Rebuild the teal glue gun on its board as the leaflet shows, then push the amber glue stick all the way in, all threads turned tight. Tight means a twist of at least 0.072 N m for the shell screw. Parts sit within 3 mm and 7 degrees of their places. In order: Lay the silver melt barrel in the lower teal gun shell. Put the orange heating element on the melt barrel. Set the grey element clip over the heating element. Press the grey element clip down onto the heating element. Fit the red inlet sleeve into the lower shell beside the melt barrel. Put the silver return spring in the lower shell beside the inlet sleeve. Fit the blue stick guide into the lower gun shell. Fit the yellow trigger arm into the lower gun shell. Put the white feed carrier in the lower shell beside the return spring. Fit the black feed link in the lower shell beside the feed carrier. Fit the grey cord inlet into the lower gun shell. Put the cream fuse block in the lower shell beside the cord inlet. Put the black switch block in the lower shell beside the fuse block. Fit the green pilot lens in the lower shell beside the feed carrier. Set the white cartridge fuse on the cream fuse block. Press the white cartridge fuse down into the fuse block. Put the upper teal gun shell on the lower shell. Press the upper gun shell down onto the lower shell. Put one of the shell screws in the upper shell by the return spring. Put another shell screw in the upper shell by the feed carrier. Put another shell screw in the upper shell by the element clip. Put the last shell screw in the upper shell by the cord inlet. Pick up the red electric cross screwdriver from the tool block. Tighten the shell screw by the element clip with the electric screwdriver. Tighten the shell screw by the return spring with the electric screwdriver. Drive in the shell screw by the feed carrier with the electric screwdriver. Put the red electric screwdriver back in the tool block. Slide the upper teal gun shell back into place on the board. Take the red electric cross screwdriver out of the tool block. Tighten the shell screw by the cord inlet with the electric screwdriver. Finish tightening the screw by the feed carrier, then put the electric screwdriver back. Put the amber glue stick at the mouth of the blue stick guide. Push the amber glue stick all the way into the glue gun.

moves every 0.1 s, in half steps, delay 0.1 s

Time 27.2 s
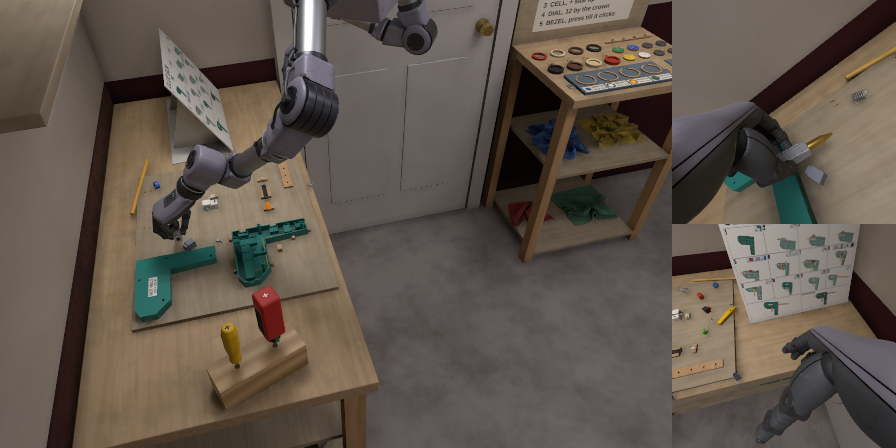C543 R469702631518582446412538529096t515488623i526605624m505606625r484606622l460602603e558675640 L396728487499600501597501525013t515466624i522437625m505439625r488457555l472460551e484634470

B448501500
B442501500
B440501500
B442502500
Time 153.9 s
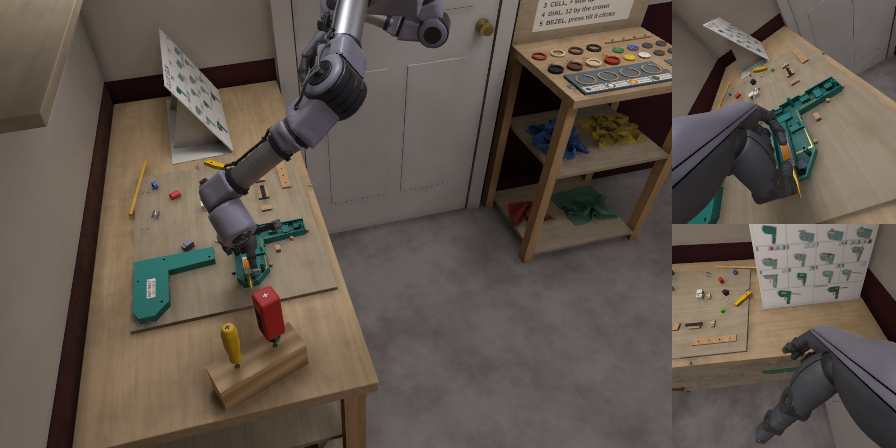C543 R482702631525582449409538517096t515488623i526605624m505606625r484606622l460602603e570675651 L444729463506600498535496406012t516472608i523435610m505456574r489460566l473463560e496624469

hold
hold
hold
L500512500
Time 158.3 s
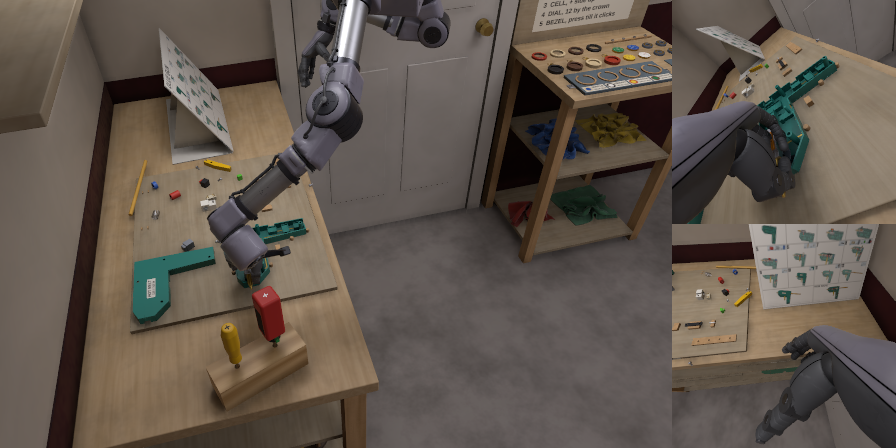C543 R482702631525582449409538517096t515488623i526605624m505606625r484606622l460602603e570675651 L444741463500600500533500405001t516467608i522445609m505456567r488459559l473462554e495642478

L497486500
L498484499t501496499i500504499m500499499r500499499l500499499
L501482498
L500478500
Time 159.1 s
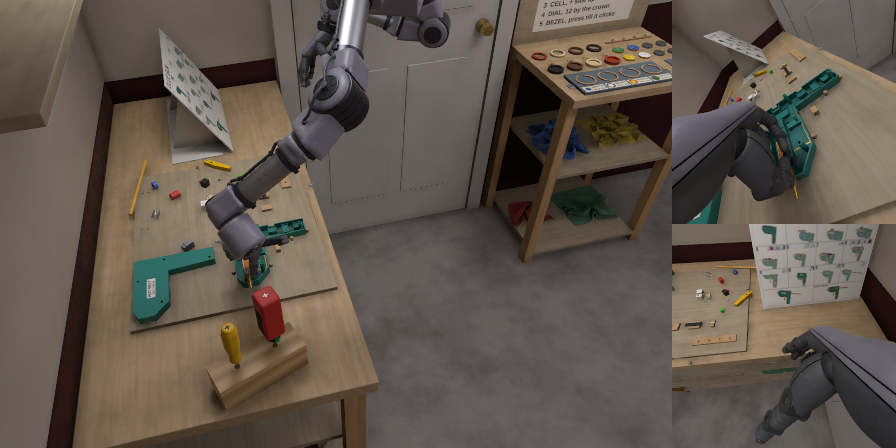C543 R482702631525582449409538517096t515488623i526605624m505606625r484606622l460602603e570675651 L444733463500600500533500405001t515466608i522445610m505455565r488458557l472461552e498632472

hold
hold
hold
L504498501500502500500
L512496502500504500500
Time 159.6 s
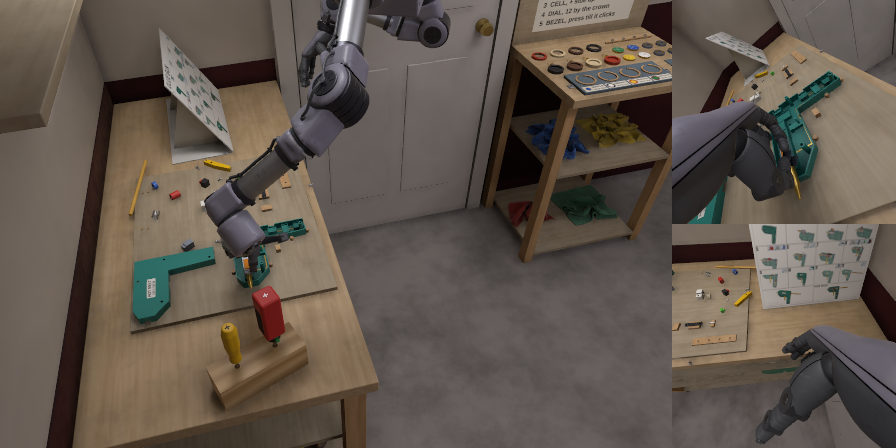C543 R482702631525582449409538517096t515488623i526605624m505606625r484606622l460602603e570675651 L444732463500600500533500405001t515466608i522445610m505455565r488458557l472461552e498629471

L519496503500508500500
L525496505500512500500
L532498506500516500500
L538500508500518500500
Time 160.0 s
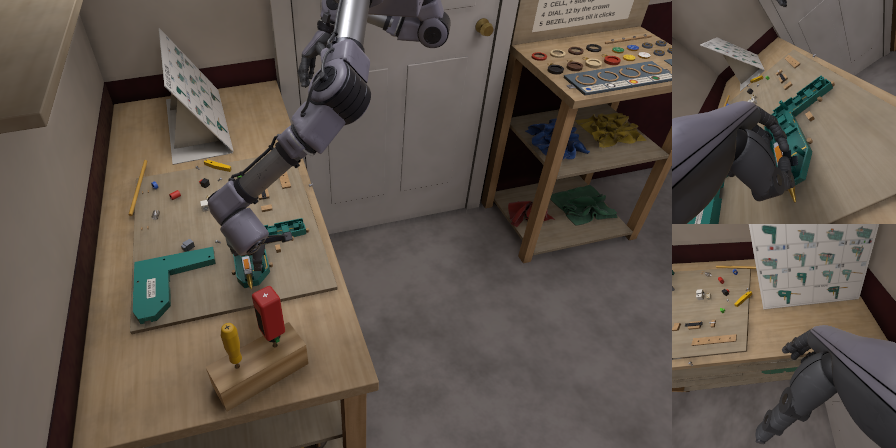C543 R482702631525582449409538517096t515488623i526605624m505606625r484606622l460602603e570675651 L448731463500600500527500404001t515466608i522445610m505455565r488458557l472461552e498626469

L542500506500518500500
L543504508500518500500
L539510507500518500500
L536516507501516498500
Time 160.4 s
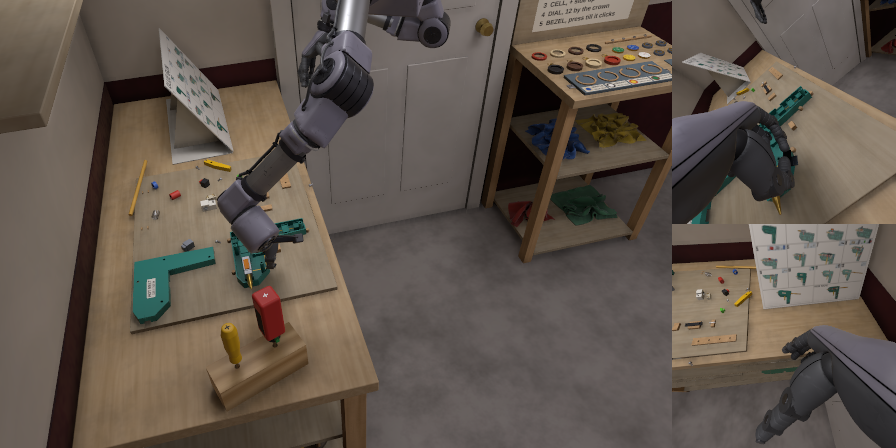C543 R482702631525582449409538517096t515488623i526605624m505606625r484606622l460602603e570675651 L456731465500600500514500401001t515466608i522445610m505455565r488458557l472461552e500622468

L526522506501512498500
L517528504498510499500
L510528501
L504526501
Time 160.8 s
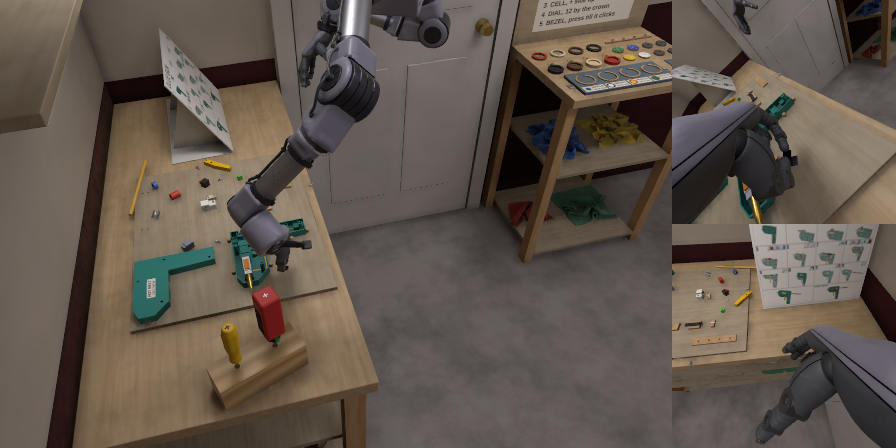C543 R482702631525582449409538517096t515488623i526605624m505606625r484606622l460602603e570675651 L462736466500600500504500400001t515466608i522445610m505455565r488458557l472461552e503626469

L500522500500500500500
L499516502
hold
hold
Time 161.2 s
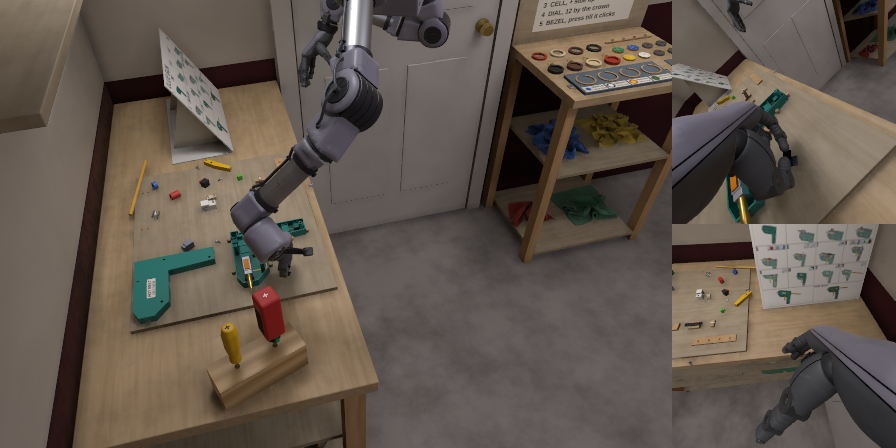C543 R482702631525582449409538517096t515488623i526605624m505606625r484606622l460602603e570675651 L463740466500600500503500400001t515466608i522445610m505455565r488458557l472461552e504633472

hold
L500502500
L500504500
L500506500
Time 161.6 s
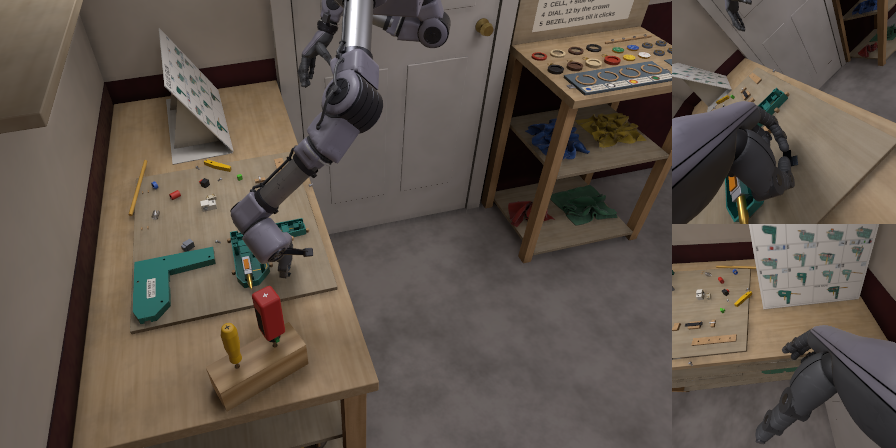C543 R482702631525582449409538517096t515488623i526605624m505606625r484606622l460602603e570675651 L463741466500600500503500400001t515466608i522445610m505455565r488458557l472461552e504633472

L500506500
L501504498
L501504498
L500500500
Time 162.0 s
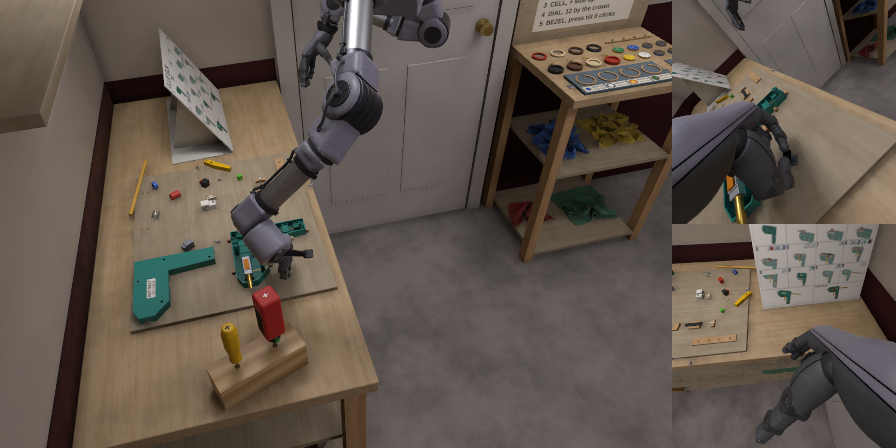C543 R482702631525582449409538517096t515488623i526605624m505606625r484606622l460602603e570675651 L463742466500600500503500400001t515466608i522445610m505455565r488458557l472461552e504635473

hold
hold
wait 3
L503500500500500503500
L504500498500500506500
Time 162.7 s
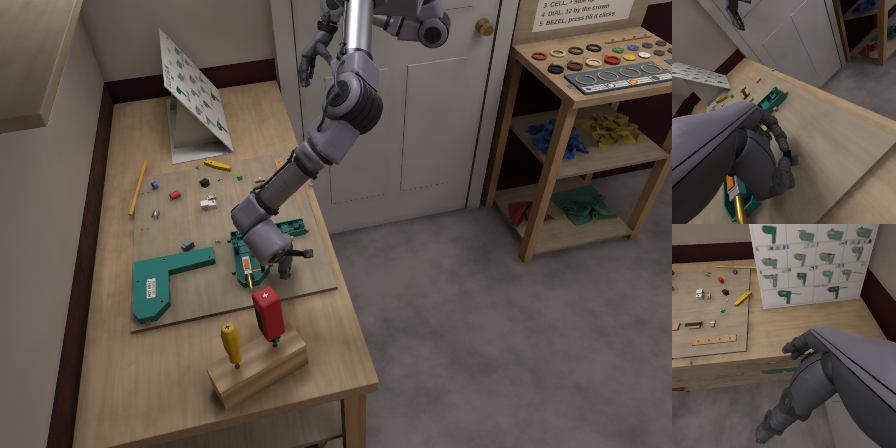C543 R482702631525582449409538517096t515488623i526605624m505606625r484606622l460602603e570675651 L463742466500600500503500400001t515466608i522445610m505455565r488458557l472461552e504635473

L507500498502500507500
L510500498502500510500
L511500496504500511500
L513500497504500514500
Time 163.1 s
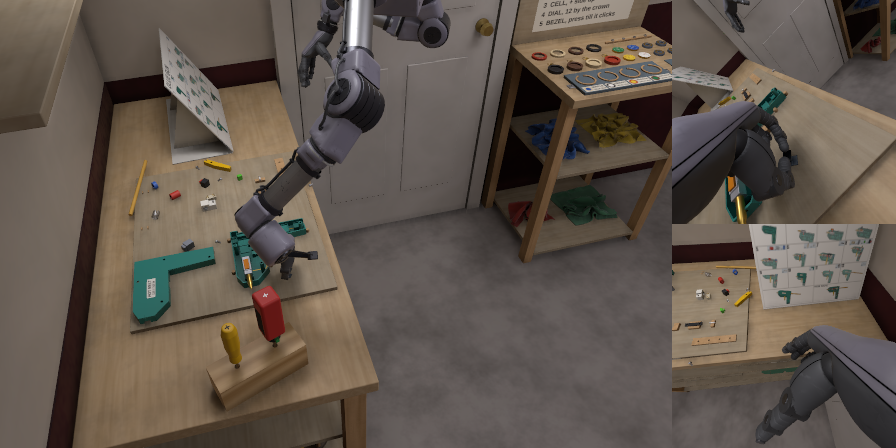C543 R482702631525582449409538517096t515488623i526605624m505606625r484606622l460602603e570675651 L464742466495600501503501400001t515466608i522445610m505455565r488458557l472461552e505633472

L511502499504500514500
L513502497503500513500
L513504497503500513500
L514506499503500513500
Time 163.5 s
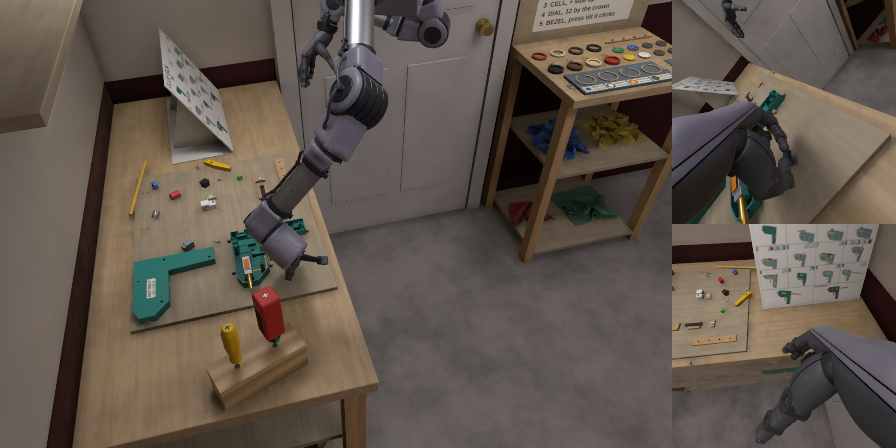C543 R482702631525582449409538517096t515488623i526605624m505606625r484606622l460602603e570675651 L465741465485599503503504400001t515466608i522445610m505455565r488458557l472461552e507631471

L514508499504500511500
L515510497504500511500
L513512497503500513500
L511512499502500510500
